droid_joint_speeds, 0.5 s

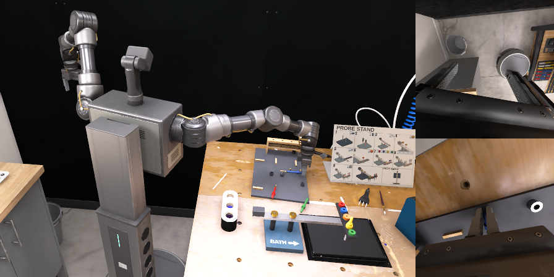R joints 90 36 136 37 55 35 85, 527 -691 26, 1 -4 -100, -99 -17 0, 9. L joints 159 10 118 116 19 44 131, 308 576 344, 0 0 -100, 0 -100 0, 110. Torso joints 780. Base. Camera -1000 -755 1083, 79 32 -51, 39 -92 2

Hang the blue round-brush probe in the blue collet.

[0.15, -0.04, -0.13, 0.13, 0.06, -0.01, -0.02, 0.95, 0.00, 0.00, 0.00, 0.00, 0.00, 0.00, 0.00, 0.00, 0.000, 0.000, 0.000, 0.000]
